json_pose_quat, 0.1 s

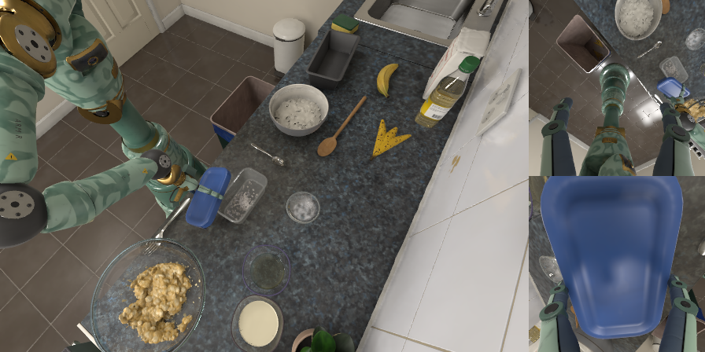R 236 -322 94, 40 -15 -90, -77 48 -42, 83, tips 0 -52 95, 0 53 95. L 359 -13 454, 0 0 -100, 0 -100 0, 83, tips 0 50 96, 0 -49 97. Camera 380 -607 716, 2 44 -90, 98 -20 -7
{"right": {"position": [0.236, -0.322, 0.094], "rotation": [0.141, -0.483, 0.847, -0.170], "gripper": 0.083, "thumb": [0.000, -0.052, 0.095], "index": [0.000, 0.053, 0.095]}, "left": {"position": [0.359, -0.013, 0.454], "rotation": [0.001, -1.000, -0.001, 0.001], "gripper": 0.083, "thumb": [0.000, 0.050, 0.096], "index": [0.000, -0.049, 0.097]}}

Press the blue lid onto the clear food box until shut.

{"right": {"position": [0.240, -0.323, 0.104], "rotation": [0.117, -0.446, 0.880, -0.117], "gripper": 0.079, "thumb": [0.000, -0.031, 0.100], "index": [0.000, 0.022, 0.101]}, "left": {"rotation": [0.000, -1.000, 0.000, 0.000]}}
